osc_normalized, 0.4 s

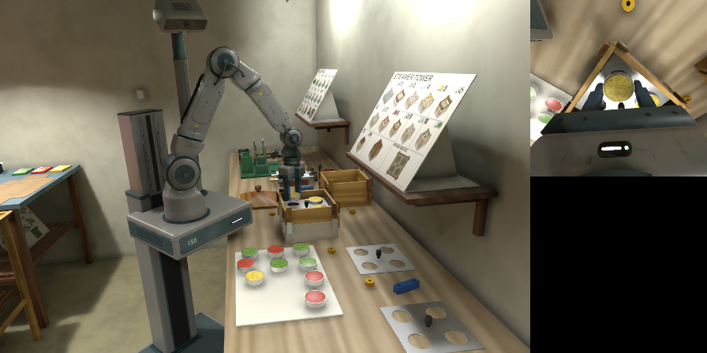R 256 353 132, 0 0 -100, -1 100 0, 55. Base. Camera 1078 -683 615, -65 70 -29, 74 67 -6

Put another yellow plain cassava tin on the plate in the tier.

[0.001, -0.001, -0.132, 0.000, 0.000, 0.000, 0.19, 0.000, 0.000, 0.000]
